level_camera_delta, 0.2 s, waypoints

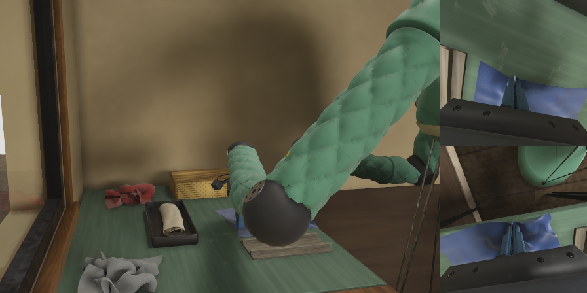R 262 453 1263, 0 100 0, 26 0 -96, 2. L 64 453 1189, 0 100 0, -34 0 94, 2. Base. Camera 467, 0 18 98, 100 -1 0

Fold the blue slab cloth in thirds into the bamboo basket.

R501496500500500501501 L500499499500500500501 B500500500
